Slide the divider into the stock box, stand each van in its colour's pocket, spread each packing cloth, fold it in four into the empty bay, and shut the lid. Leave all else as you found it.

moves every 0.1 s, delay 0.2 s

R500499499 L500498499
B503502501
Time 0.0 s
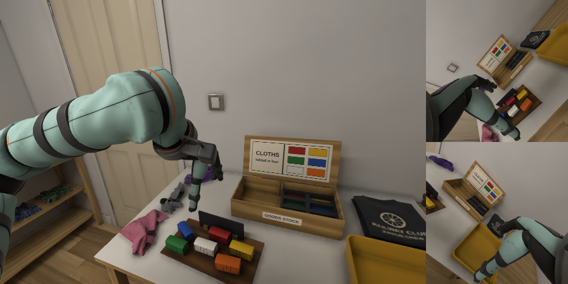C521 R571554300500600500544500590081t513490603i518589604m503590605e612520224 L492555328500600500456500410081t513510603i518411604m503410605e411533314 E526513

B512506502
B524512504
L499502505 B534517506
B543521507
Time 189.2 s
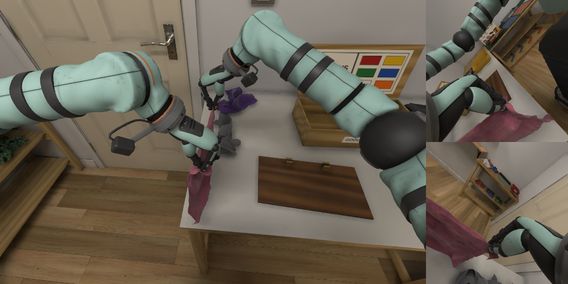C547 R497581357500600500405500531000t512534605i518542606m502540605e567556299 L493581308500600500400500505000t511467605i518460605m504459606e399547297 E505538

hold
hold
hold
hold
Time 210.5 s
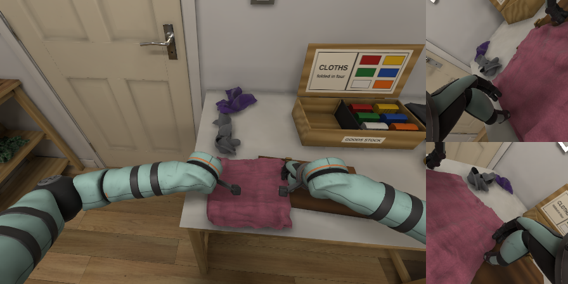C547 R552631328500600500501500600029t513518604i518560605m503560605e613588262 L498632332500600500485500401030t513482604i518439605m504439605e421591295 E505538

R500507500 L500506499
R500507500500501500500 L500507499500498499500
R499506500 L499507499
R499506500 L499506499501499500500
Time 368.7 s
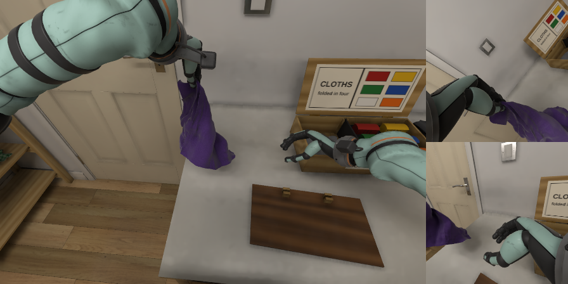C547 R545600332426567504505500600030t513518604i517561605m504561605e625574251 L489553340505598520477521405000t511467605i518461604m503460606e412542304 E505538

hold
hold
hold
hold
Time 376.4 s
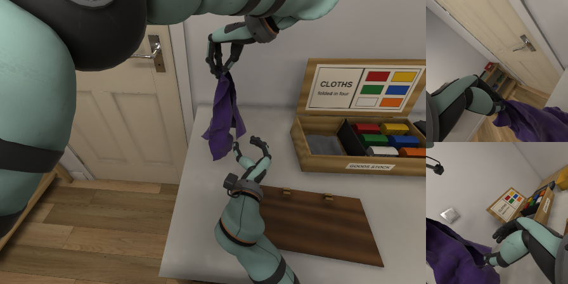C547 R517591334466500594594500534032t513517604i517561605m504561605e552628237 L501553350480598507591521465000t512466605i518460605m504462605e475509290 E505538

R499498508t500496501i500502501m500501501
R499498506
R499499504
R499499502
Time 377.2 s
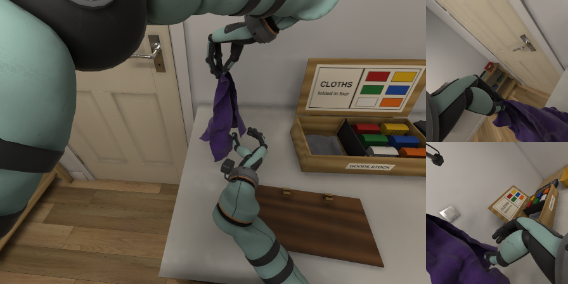C547 R517591341467500594594500533030t513518604i518561605m504560606e551626243 L501553350480598507591521465000t512466605i518460605m504462605e475509290 E505538

R500498501
R500498504
R500499506
R500499507
R500498506
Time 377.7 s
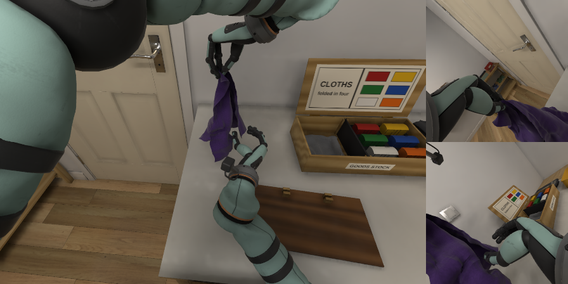C547 R517591342467500594594500533030t513518604i518561605m504560606e551626244 L501553350480598507591521465000t512466605i518460605m504462605e475509290 E505538

R500498504
R500499503
hold
R499498500
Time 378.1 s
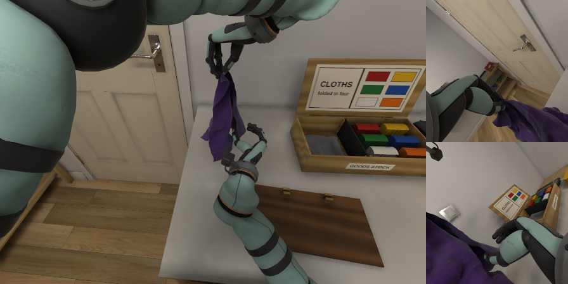C547 R517591345467500594594500533030t513518604i518561605m504560606e551625246 L501553350480598507591521465000t512466605i518460605m504462605e475509289 E505538

hold
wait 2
Rt500505500i500494500m500494500
hold
Rt500505500i500494500m500494500
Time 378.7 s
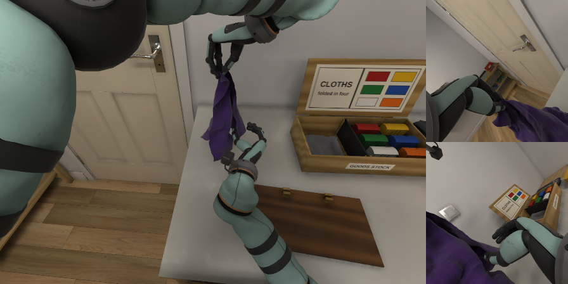C547 R517591345467500594594500533028t513519604i518560606m504559606e551625246 L501553350480598507591521465000t512466605i518460605m504462605e475509289 E505538

Rt500504500i500494500m500494500
Rt500504500i500494500m500494500
Ri500494500m500494500
Rt500504500i500494500m500494500
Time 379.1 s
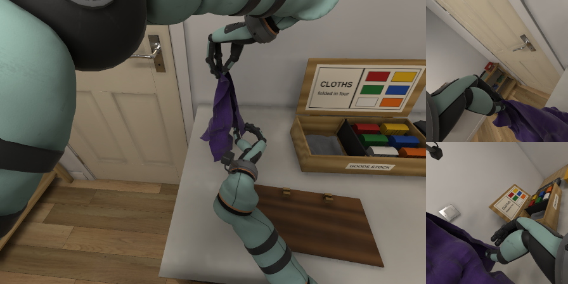C547 R517591345467500594594500533016t513524604i518553606m504552606e551625246 L501553350480598507591521465000t512466605i518460605m504462605e475509289 E505538

Rt499504500i500494500m500494500
Rt499505500i500493499m500494499
Rt500505500i500493499m500494499
Rt500505500i500494499m500494500
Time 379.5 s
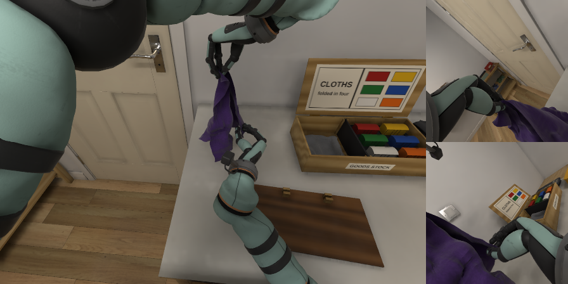C547 R517591345467500594594500533003t513529605i518545606m504544606e551625246 L501553350480598507591521465000t512466605i518460605m504462605e475509289 E505538

Rt500505500i500496499
Rt500506500i500496499
Rt500507500
Rt501514496i499492497m500494497
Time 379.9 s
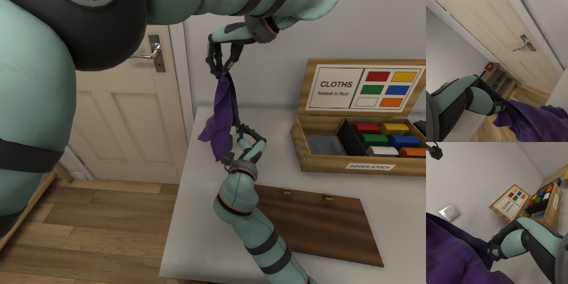C547 R517591345467500594594500533000t512530605i518542605m504540607e551625246 L501553350480598507591521465000t512466605i518460605m504462605e475509289 E505538

Rt503525490i497485493m501491495
Rt504532483i496480489m501488492
Rm500488493
Rt504531484
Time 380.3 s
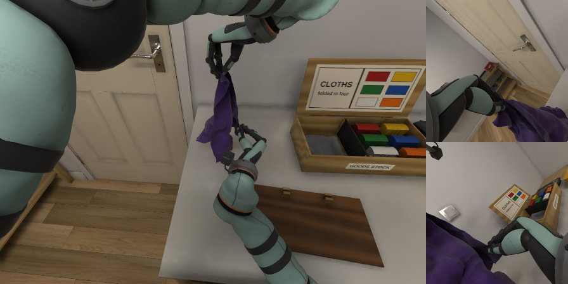C547 R517591345467500594594500533000t512532606i519539605m506540607e551625246 L501553350480598507591521465000t512466605i518460605m504462605e475509289 E505538

Rt505530485
hold
hold
hold
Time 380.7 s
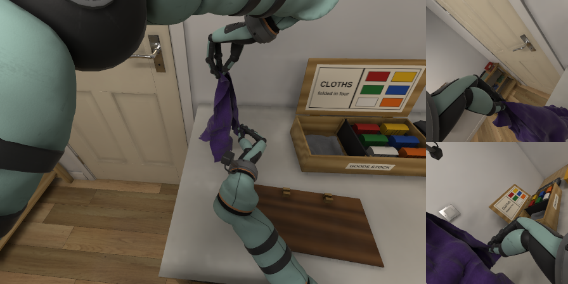C547 R517591345467500594594500533000t511534605i518538604m504540606e551625246 L501553350480598507591521465000t512466605i518460605m504462605e475509289 E505538

hold
hold
hold
hold
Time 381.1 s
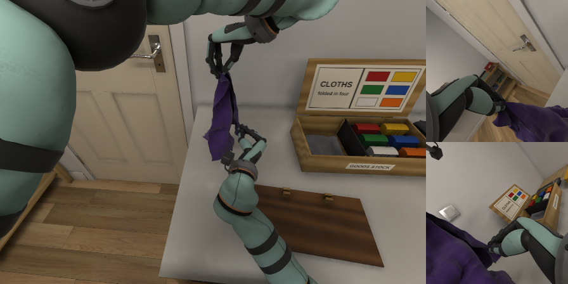C547 R517591345467500594594500533000t511534605i518538604m504540606e551625246 L501553350480598507591521465000t512466605i518460605m504462605e475509290 E505538

hold
hold
hold
hold
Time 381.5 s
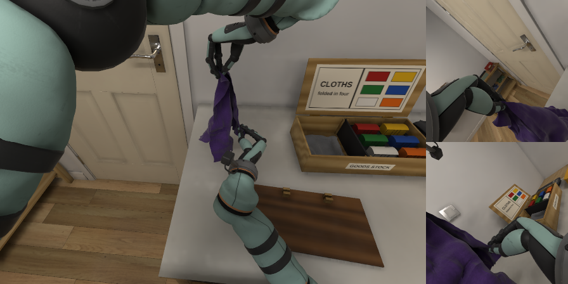C547 R517591345467500594594500533000t511534605i518538604m504540606e551625246 L501553350480598507591521465000t512466605i518460605m504462605e475509289 E505538

hold
hold
hold
hold
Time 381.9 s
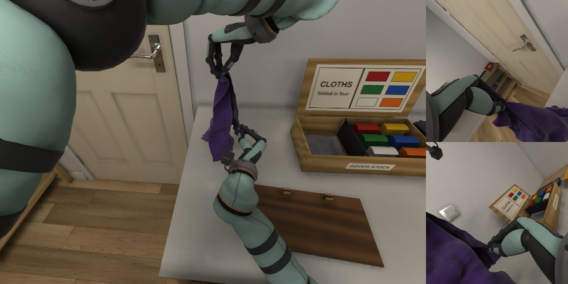C547 R517591345467500594594500533000t511534605i518538604m504540606e551625246 L501553350480598507591521465000t512466605i518460605m504462605e475509289 E505538

hold
R501497499499498498500 L498499498500502500500
R502496498498497497500 L497499498500504499500
R503496498497496497500 L497499498500505498500
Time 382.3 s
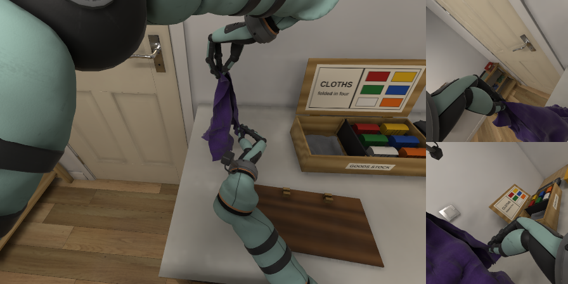C547 R517591345466501594594500534000t511534605i518538604m504540606e551625246 L501553350480598507591521465000t512466605i518460605m504462605e475509289 E505538

R503495498497496496500e512499505 L496499498500506499500
R503494498497495495500 L495499498499506499500e489494501
R504494498496494494500 L495500498499507498500e487493501
R505494498495493494500 L495500497500508498500
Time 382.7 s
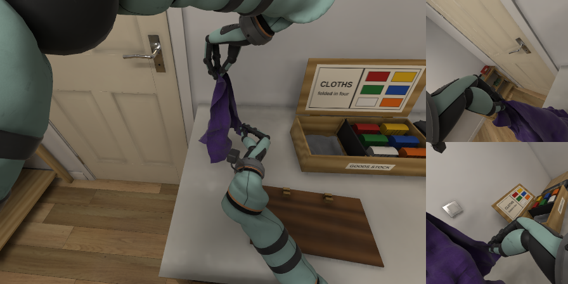C547 R518590345461507592592496539000t511534605i518538604m504540606e555625247 L500554350483598508588519457000t512466605i518460605m504462605e471506290 E505538

R505493498495493494500 L494500497500509498500
R505492498495493493500 L494500498499509498500
R505493498495493492500i497484491 L494501498499510497500
R505492499494492492500e521493512 L494502497499510497500
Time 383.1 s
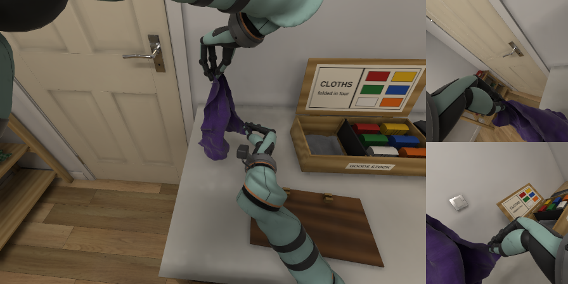C547 R520588344453518586587491549000t511534605i518538604m504540606e561624249 L498554349487599510582517446000t512466605i518460605m504461605e463502290 E505538

R505491499494491492500e522491515 L494501497499511498500
R506491498494491492500e518491513 L494501497499511498500
R506491498493491492500e516491513 L493502497499511497500
R505490498493491492500 L493502497499512497500
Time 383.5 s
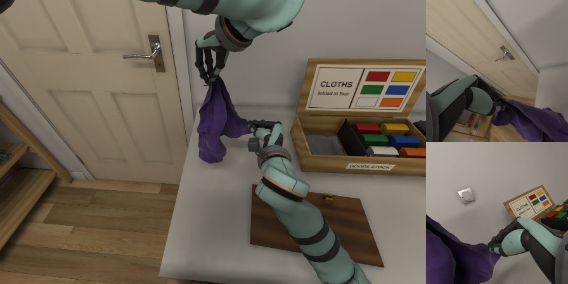C547 R523585344445533576577485562000t511535605i518537604m504540607e571621254 L496556348492599510572512431000t512466605i518461605m504461606e451501292 E505538

R504490498493491491500 L494502498499512497500
R504489498493491491500 L494503497499512497500
R505489499493490491500 L494503497499512498500
R505490499493490491500 L494503498499512498500
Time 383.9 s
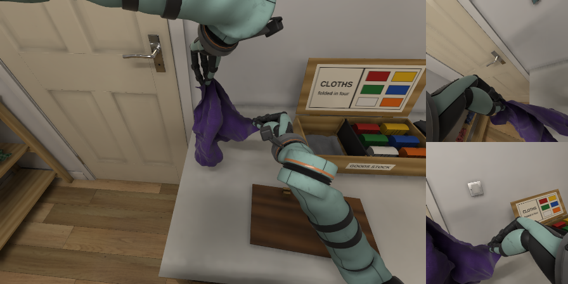C547 R525582343440547565567483573000t510535605i518537604m504541607e575617259 L494557348498600510560509421000t512466605i518461605m504460606e443501294 E505538

R504490498493490491500e513484516 L495503497499512497500
R504489498493490492500e513483517 L494503497499512497500
R504489498494491492500 L494503497499512497500e477516506
R503489499494491491500 L495504497499512497500e478519507
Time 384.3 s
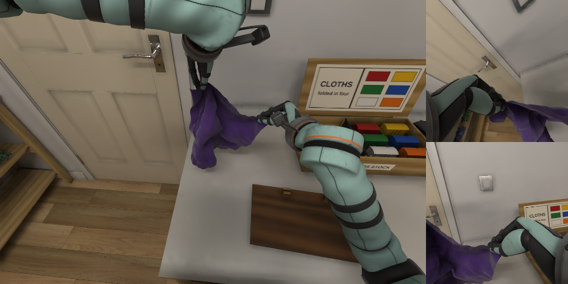C547 R527579342439561550552483584000t510535605i518537604m504541607e580611266 L491559347503600508544506410000t511466604i518461605m504460606e432504295 E505538

R502489499493491491500e514477518 L495504498499512497500
R503489498493491492500e515476517 L496504498499511498500
R503489499494491492500 L497503497499511498500
R502489499494492493500 L497503497499511497500
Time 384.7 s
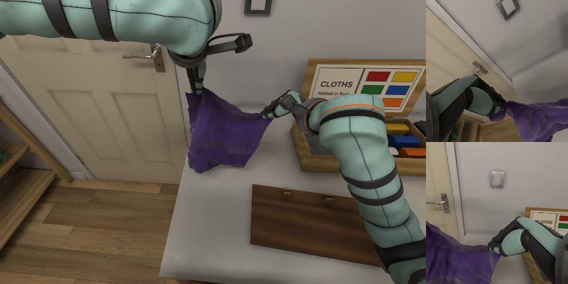C547 R529575342442574535538486591000t511535605i518537604m504541607e585603273 L490562346509599506527503404000t511466604i518461604m504460606e422511297 E505538

R502490498494492493500 L497503497499510497500
R501490498495492493500 L497503497500509498500
R501491499495493493500 L497503498500509498500
R501492499495494494500 L498503498499509498500
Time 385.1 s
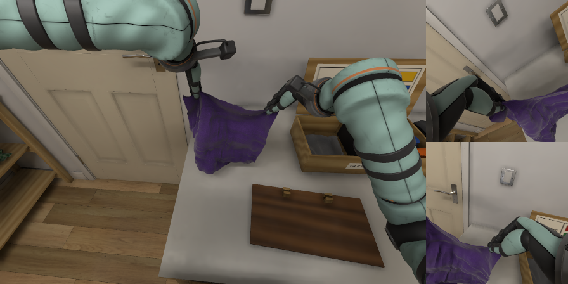C547 R530571341448583519523492597000t511535605i518537604m504541607e589591280 L489564345513599503510502400000t511466604i518461604m504459606e414516297 E505538

R501492499496494495500 L498503498499508498500
R501492499496494495500 L498502498500507498500
R501493499497495495500 L498502498500506499500
R500494499498496496500 L499501497500505499500
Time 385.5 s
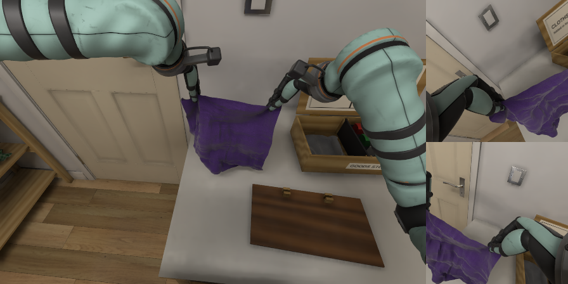C547 R531569341454588510514497599000t511535605i518537604m504541607e590585283 L488566345516599500498500400000t511466604i518461604m504459606e410520296 E505538

R500495498498497497500 L499501497499504499500
R501496498
hold
hold
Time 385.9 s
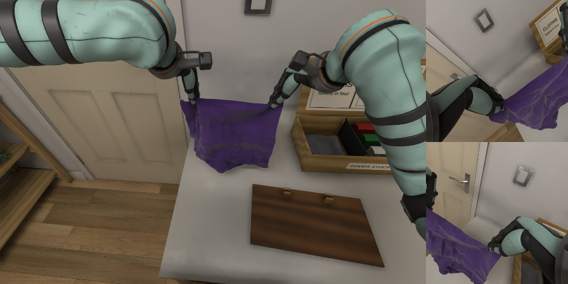C547 R531567340458591504509500600000t510535605i518537604m504541607e592580286 L487567344517598498492500400000t511466604i518461604m504459606e407522296 E505538

hold
L500498499
hold
hold
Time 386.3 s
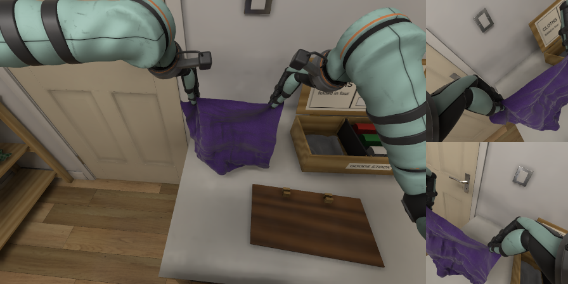C547 R531567341458591504509500600000t510535605i518537604m504541607e591580286 L487567344517598498492500400000t511466604i518461604m504459606e407522296 E505538

hold
hold
hold
hold
hold
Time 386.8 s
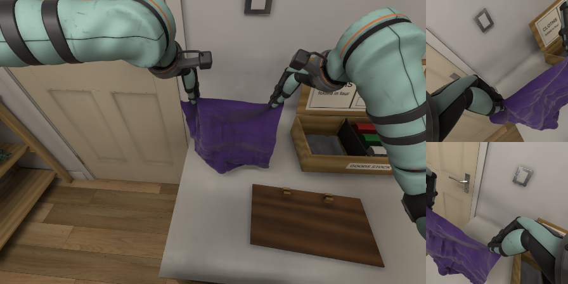C547 R531567341458591504509499600000t510535605i518537604m504541607e591580286 L487567344517598498492500400000t511466604i518461604m504459606e407522296 E505538

hold
R500499499 L500499499
R499499503 L500499503501501500500
R499500508 L499500508
R499502514501499500500 L499502514501500500500
R499503519e485507504 L499503519502500500500
R500503521502500500500 L498503522502500499500
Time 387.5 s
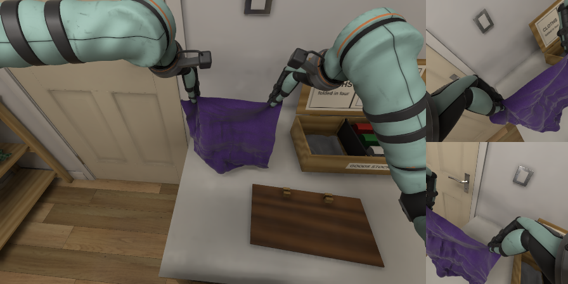C547 R531567343458591504509500600000t510535605i518537604m504541607e590580286 L487567346517598499491500400000t511466604i518461604m504459606e407523297 E505538

R500503522 L498503523502500499500
R499503522503500500500 L499503522503500500500
R500504522503500500500 L500503522503500500500
R500505522503500500500 L500504522503500499500
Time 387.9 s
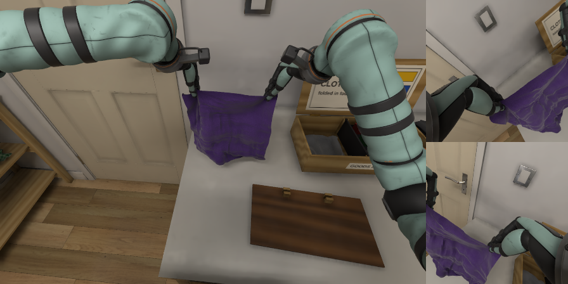C547 R531570354458591505508498600000t510535605i518537604m504541607e584582288 L487569357518598501491503400000t511466604i518461604m504459606e410527299 E505538

R501505522503500500500 L500505523504500499500
R501505522504501500500 L501506522504500500500
R502506522504501499500 L501506521503500500500
R502506520504500500500 L502506520503500500500
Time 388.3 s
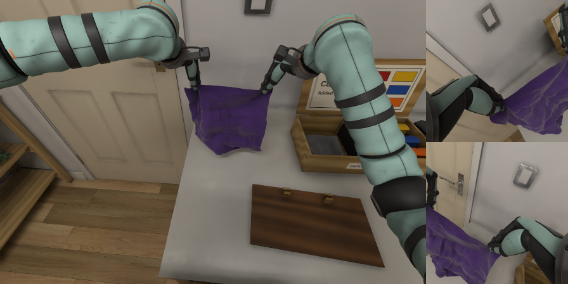C547 R531573364458590509508494600000t511535605i518537604m504541607e580582290 L487572368518598505491507401000t511466604i518461604m504459606e414532302 E505538

R502506518503500500500 L502506519504500500500
R502505516503500500500 L502505516
R501504513503500500500 L501505513503500499500
R501503510 L500503510
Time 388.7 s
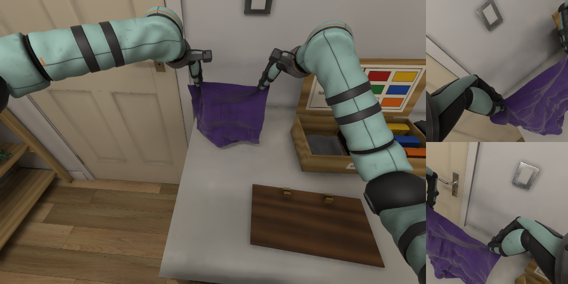C547 R531576373459590512508490599000t511535605i518537604m504541607e578581290 L488575377518598509491511401000t511466604i518461604m504459606e417535304 E505538

R501502507502500500500 L501502507
R501501504 L501500505501500500500
R501500502 L500499502
L500499500501500500500
